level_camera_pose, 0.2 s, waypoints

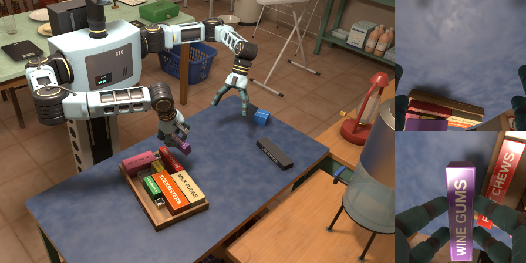R -32 782 949, 21 93 29, -70 35 -63, 20, tips 18 -18 130, 19 19 130, -19 19 131, -19 -17 130. L 166 780 1142, -20 90 -40, 89 0 -45, 112, tips 19 66 131, 19 -65 131, -19 -65 131, -19 65 131. Base. Camera 913, 3 62 78, 100 -5 0
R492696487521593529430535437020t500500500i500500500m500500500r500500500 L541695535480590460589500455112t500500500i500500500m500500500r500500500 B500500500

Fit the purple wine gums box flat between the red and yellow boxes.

R485697479512599510417516446005t500510496i500484494m500483493r500516493 L557699545489597479589500455112
